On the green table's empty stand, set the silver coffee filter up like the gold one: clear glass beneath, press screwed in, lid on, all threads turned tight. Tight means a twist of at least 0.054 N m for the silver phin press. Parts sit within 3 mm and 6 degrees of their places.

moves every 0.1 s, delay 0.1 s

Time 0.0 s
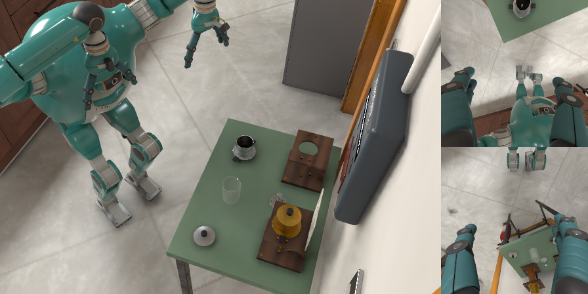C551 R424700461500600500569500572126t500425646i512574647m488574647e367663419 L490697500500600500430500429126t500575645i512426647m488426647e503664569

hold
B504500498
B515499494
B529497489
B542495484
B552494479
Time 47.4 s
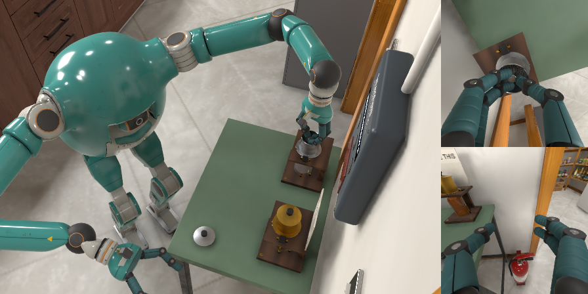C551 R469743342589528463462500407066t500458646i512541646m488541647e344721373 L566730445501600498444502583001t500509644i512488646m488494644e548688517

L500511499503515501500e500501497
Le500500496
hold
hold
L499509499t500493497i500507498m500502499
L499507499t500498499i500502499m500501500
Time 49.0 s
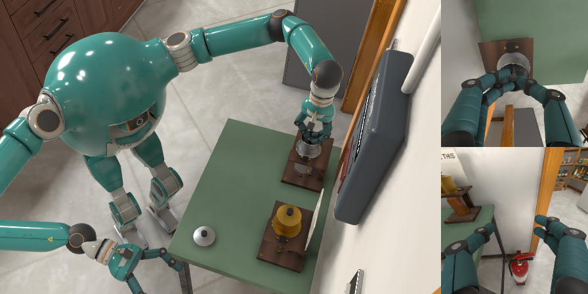C551 R469743342589528463462500407066t500458646i512541646m488541647e344721373 L566728444500600500405500530005t500512644i512485646m488493644e547685515

L492490494500473500500t500501500i500500501m500498500
L484487487500490500500t500507501i500497501m500491502
L472491478t500511501i500493500m500486502
L462498471t500510501i500493500m500487502
L458504468e495495475
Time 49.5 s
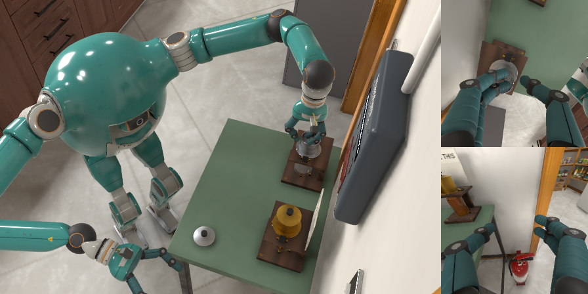C551 R469743342589528463462500407066t500458646i512541646m488541647e344721373 L554724436500600500400500506023t500521645i512479646m488481646e546683508

L458507468m500496501e494495473
L458510469e493497472
L459514470t500501500e493500471
L460518470e492502470
L461520470
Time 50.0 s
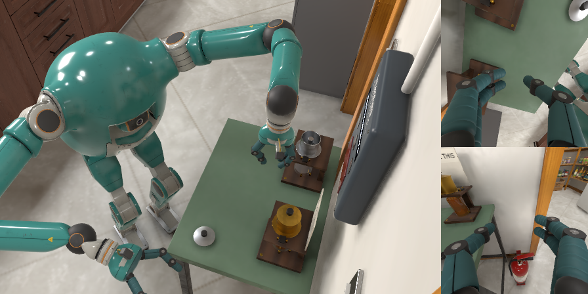C551 R469743342589528463462500407066t500458646i512541646m488541647e344721373 L532730420501600500400500506029t500524645i512477646m488478647e542681493

L462522471
L462522471
L462521471
L461522471
L461522471e480506466
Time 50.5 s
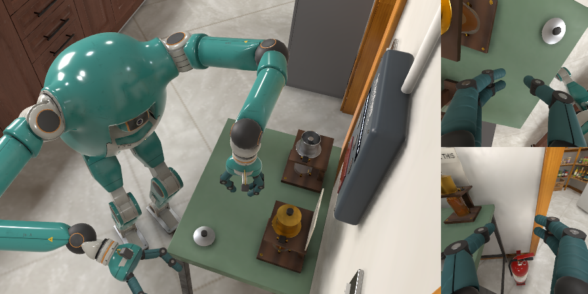C551 R469743342589528463462500407066t500458646i512541646m488541647e344721373 L511742404500600500400500506029t500524645i512477646m488478647e534686475

L462522471e477506466
L462521471
L463521472
L470516477
L479512484
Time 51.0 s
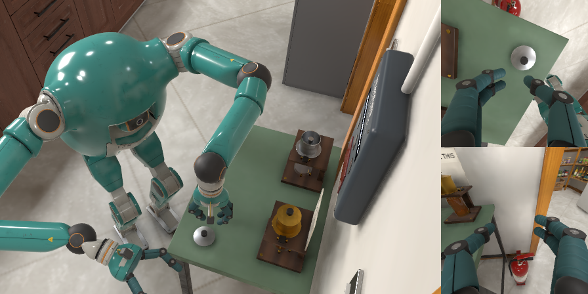C551 R469743342589528463462500407066t500458646i512541646m488541647e344721373 L491753389500600501400500506029t500524645i512477646m488478647e521691458

L489506492
hold
L500500500
hold
hold
L499509499
